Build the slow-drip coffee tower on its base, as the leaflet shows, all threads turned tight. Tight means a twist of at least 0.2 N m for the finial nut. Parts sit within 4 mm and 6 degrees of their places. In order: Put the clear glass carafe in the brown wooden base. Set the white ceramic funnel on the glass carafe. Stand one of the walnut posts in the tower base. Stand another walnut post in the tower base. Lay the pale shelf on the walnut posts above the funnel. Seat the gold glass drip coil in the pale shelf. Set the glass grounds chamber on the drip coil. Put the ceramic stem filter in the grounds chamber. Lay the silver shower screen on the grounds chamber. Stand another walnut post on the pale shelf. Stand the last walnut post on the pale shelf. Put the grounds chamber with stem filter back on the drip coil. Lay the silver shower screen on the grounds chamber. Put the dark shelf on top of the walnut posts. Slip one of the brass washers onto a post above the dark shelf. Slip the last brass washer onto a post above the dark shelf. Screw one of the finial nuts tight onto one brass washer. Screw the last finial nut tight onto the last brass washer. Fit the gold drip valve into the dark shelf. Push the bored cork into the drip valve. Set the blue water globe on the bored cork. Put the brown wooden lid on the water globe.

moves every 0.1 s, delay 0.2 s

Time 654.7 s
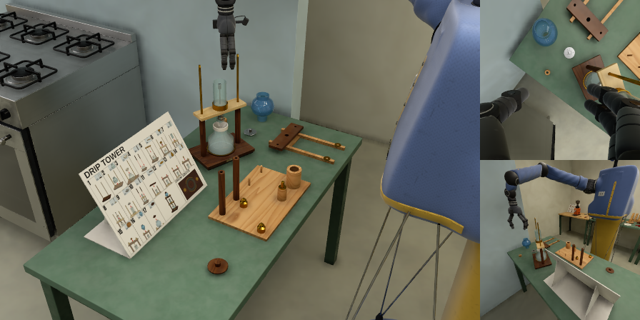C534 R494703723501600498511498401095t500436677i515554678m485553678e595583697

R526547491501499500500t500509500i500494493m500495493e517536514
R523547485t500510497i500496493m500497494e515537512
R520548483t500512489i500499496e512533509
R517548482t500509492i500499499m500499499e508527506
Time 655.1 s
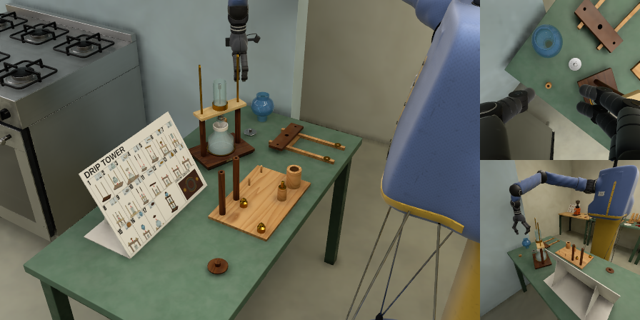C534 R505723725500600499514499401069t500447676i515539669m485539668e605596705

R515549480t500502502i500497498m500497498
R513549481500501500500t500500499i500500499m500500499
R511548483t500502497i500499500m500500499
R508545486t500505496i500498500m500498500
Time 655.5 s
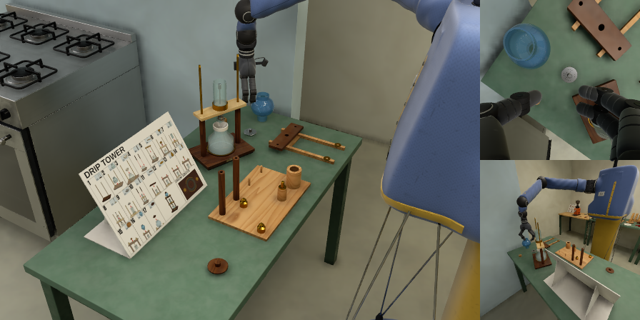C534 R512742719501600500514499401057t500459668i515538666m485538666e609608708

R505539489t500502495i500501500m500501500e493524497
R503531493501499501500t500500497e492519497
R501519496e493514498
Rt500499499
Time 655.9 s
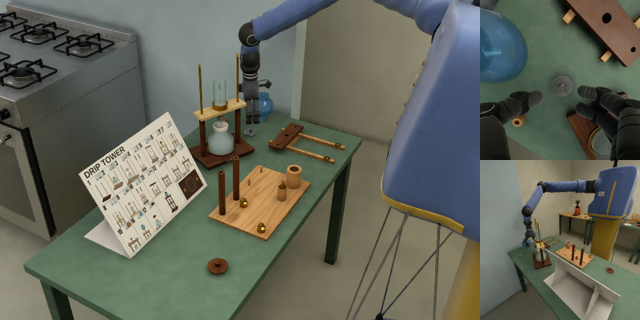C534 R516765712501600499513499401053t500461667i515536666m485536665e607619707

R500499499
R500497499
hold
R500500499
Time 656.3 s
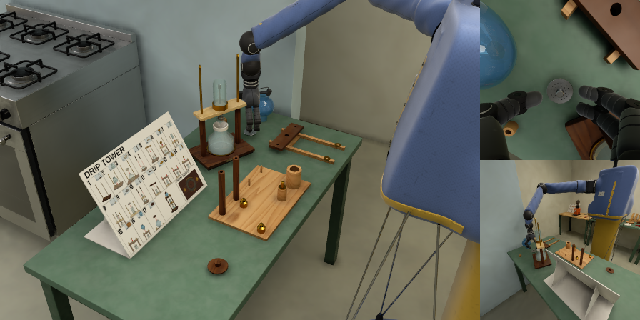C534 R516770712500600500514500401055t500461664i515538665m485538665e606622707

R499503499
R498507499
R499510499
R500512499
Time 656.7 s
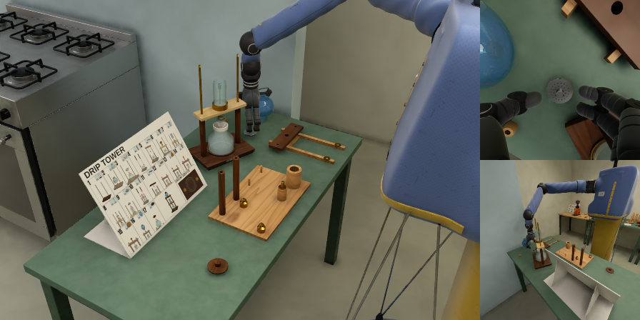C534 R516771712500600500514500401055t500461664i515538665m485538665e606623707

R501512499
R500507499500500501500
R500502499
hold
